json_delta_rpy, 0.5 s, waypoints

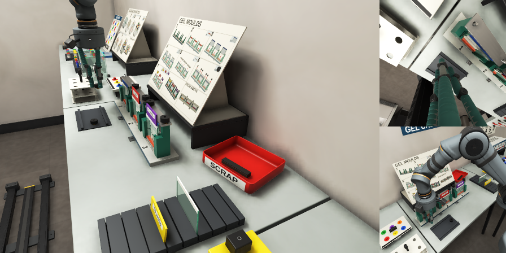R 491 291 107, 0 0 -100, 99 -12 0, 23. Base. Camera 410 -656 399, 40 79 -47, 90 -44 2

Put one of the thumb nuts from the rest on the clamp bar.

{"arm": {"position": {"x": 77.9, "y": 18.0, "z": 50.2}, "rotation": {"roll": -0.3, "pitch": -0.2, "yaw": 54.8}, "grip": 0.11}}
